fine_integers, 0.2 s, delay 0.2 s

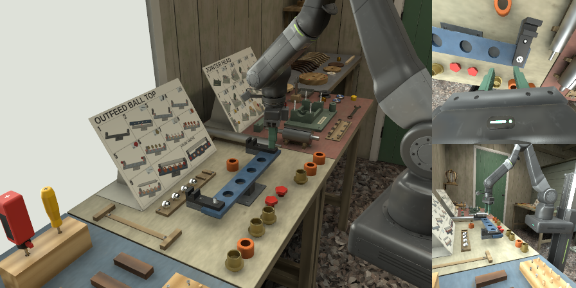R 526 -67 120, 0 0 -100, 50 -86 0, 41. Base. Camera -100 785 633, 65 -62 -44, -71 -70 -4
52600,-6680,12012,-30306,-8206,30,4113,0,0,0

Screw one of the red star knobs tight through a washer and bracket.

46275,-1204,8407,-26814,-16283,-61,4828,4,0,0
